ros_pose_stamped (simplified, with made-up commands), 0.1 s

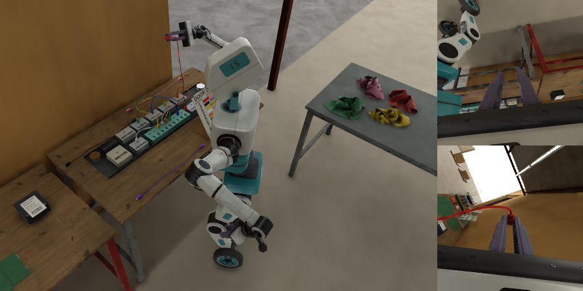R 443 -275 611, 45 86 25, 28 -40 87, 14. L -2 555 226, 50 -30 -81, 52 85 0, 31. Base. Camera -32 1290 1496, 8 -69 -72, -99 -16 5
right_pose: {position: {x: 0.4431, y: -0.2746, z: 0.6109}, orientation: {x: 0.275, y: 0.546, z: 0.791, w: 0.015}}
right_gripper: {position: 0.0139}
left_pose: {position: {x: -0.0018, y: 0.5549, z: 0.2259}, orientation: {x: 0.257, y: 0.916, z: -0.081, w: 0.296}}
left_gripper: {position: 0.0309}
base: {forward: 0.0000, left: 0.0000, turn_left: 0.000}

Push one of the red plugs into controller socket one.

right_pose: {position: {x: 0.4604, y: -0.2160, z: 0.6025}, orientation: {x: 0.269, y: 0.583, z: 0.766, w: 0.018}}
right_gripper: {position: 0.0000}
left_pose: {position: {x: -0.0019, y: 0.5550, z: 0.2258}, orientation: {x: 0.257, y: 0.916, z: -0.081, w: 0.296}}
base: {forward: -0.0001, left: 0.0000, turn_left: 0.000}
